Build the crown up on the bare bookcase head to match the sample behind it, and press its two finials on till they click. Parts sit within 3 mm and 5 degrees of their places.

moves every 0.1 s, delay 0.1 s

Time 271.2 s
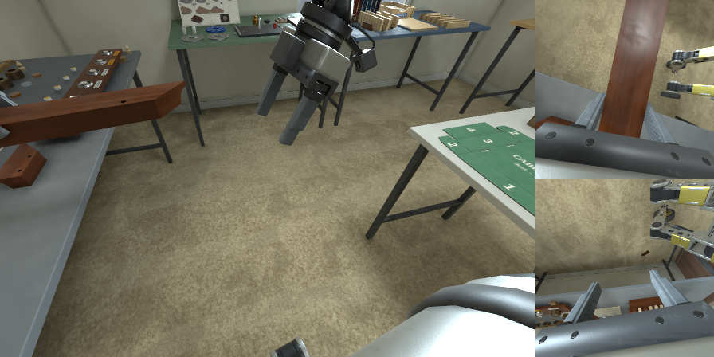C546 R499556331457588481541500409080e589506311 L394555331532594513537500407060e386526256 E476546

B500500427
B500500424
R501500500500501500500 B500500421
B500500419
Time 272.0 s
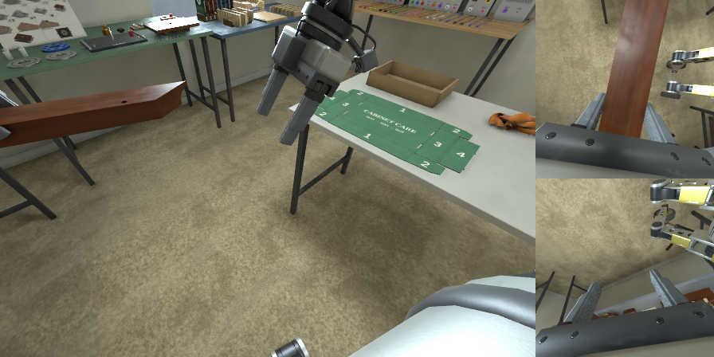C546 R499556331457588481540500408080e589506311 L395556331532594512537500407060e386526256 E476546

L501498500 B500500419
B500500421
B500500423
B500500426
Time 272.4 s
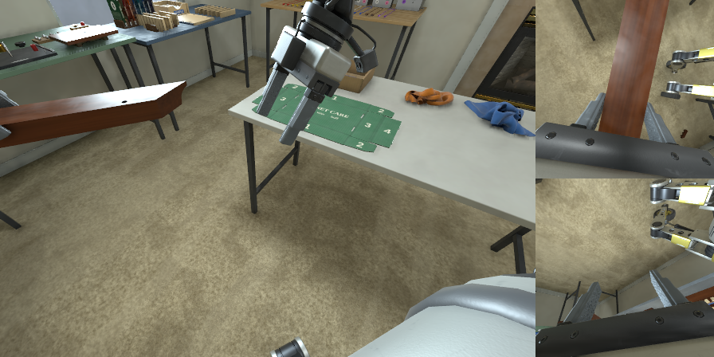C546 R499556331457588481540500408080e589506311 L395556331532594512537500407060e387526256 E476546

B500500430
B500500434
R499500499 B500500438
B500500442
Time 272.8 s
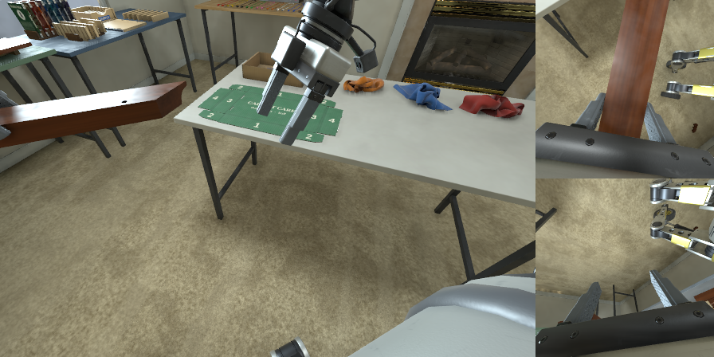C546 R499556331457588481540500408080e589506311 L395556331532594512537500407060e386526256 E476546

L499498499 B500500448
B500500454
B500500460
L500499499 B500500466
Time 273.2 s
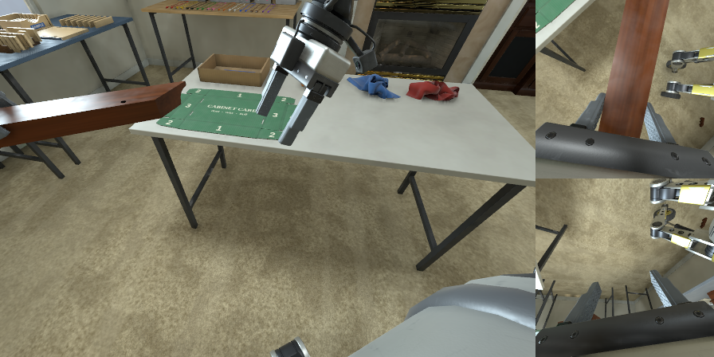C546 R499557330457588481540500408080e589506311 L394555331532594513537500407060e386525256 E476546

B500500473
B500500480
R499499500 B500500487
R499500500500499500500 L499499499 B500500494
